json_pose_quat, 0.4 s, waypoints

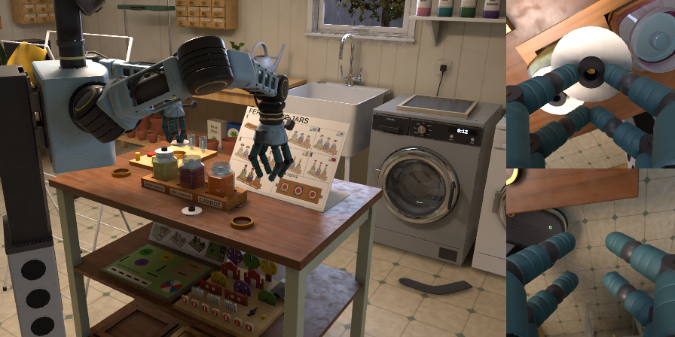R 474 -252 231, 0 0 -100, 39 -92 0, 22, tips 19 -19 131, 19 19 131, -19 19 131, -19 -19 131. L 396 302 184, 1 0 -100, 5 -100 0, 15, tips 19 16 130, 19 -15 130, -19 -6 127, -19 6 127. Base. Camera -111 -1317 678, 42 84 -34, 89 -45 1
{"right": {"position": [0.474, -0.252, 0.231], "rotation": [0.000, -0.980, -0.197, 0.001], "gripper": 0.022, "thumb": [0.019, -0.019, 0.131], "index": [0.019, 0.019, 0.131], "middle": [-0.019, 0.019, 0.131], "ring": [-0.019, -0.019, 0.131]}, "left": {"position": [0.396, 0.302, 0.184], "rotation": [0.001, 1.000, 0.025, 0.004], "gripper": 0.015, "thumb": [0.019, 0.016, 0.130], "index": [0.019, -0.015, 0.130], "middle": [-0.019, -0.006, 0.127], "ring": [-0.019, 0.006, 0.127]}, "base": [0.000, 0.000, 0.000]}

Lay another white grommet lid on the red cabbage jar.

{"right": {"position": [0.475, -0.252, 0.230], "thumb": [0.019, -0.020, 0.131]}, "left": {"position": [0.407, 0.247, 0.175], "rotation": [-0.004, 1.000, 0.025, 0.006], "gripper": 0.000, "thumb": [0.019, 0.005, 0.126], "index": [0.019, 0.002, 0.122], "middle": [-0.019, 0.001, 0.123], "ring": [-0.019, -0.002, 0.123]}}
